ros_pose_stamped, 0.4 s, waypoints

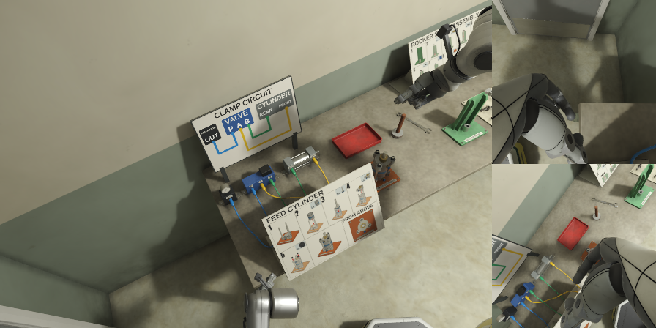R 563 -386 1342, 53 63 -58, 5 -70 -71, 12, tips 16 30 122, 18 71 123, 7 47 80, -11 43 71. L 624 166 910, 44 -57 -69, -10 -80 59, 11, tips 16 -31 122, 18 -70 123, 7 -47 80, -11 -43 71. Base. Camera 374 256 1990, 49 -31 -82, -71 -68 -17
right_pose: {position: {x: 0.5634, y: -0.3865, z: 1.3423}, orientation: {x: -0.884, y: 0.083, z: -0.263, w: 0.378}}
right_gripper: {position: 0.0123}
right_thumb: {thumb_x: 0.0163, thumb_y: 0.0302, thumb_z: 0.1221}
right_index: {index_x: 0.0180, index_y: 0.0706, index_z: 0.1232}
right_middle: {middle_x: 0.0069, middle_y: 0.0469, middle_z: 0.0798}
right_ring: {ring_x: -0.0108, ring_y: 0.0433, ring_z: 0.0709}
left_pose: {position: {x: 0.6238, y: 0.1657, z: 0.9100}, orientation: {x: 0.920, y: 0.024, z: 0.232, w: 0.314}}
left_gripper: {position: 0.0114}
left_thumb: {thumb_x: 0.0164, thumb_y: -0.0309, thumb_z: 0.1222}
left_index: {index_x: 0.0183, index_y: -0.0704, index_z: 0.1234}
left_middle: {middle_x: 0.0068, middle_y: -0.0466, middle_z: 0.0800}
left_ring: {ring_x: -0.0110, ring_y: -0.0435, ring_z: 0.0710}
base: {forward: 0.0000, left: 0.0000, turn_left: 0.000}

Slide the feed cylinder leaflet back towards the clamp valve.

right_pose: {position: {x: 0.5648, y: -0.3865, z: 1.3420}, orientation: {x: -0.884, y: 0.083, z: -0.262, w: 0.378}}
right_gripper: {position: 0.0132}
right_thumb: {thumb_x: 0.0164, thumb_y: 0.0300, thumb_z: 0.1213}
right_index: {index_x: 0.0179, index_y: 0.0704, index_z: 0.1231}
right_middle: {middle_x: 0.0068, middle_y: 0.0469, middle_z: 0.0793}
right_ring: {ring_x: -0.0108, ring_y: 0.0432, ring_z: 0.0709}
left_pose: {position: {x: 0.5998, y: 0.1008, z: 0.9417}, orientation: {x: 0.920, y: -0.193, z: 0.200, w: 0.275}}
left_gripper: {position: 0.0128}
left_thumb: {thumb_x: 0.0163, thumb_y: -0.0310, thumb_z: 0.1223}
left_index: {index_x: 0.0187, index_y: -0.0699, index_z: 0.1229}
left_middle: {middle_x: 0.0067, middle_y: -0.0467, middle_z: 0.0802}
left_ring: {ring_x: -0.0110, ring_y: -0.0435, ring_z: 0.0711}
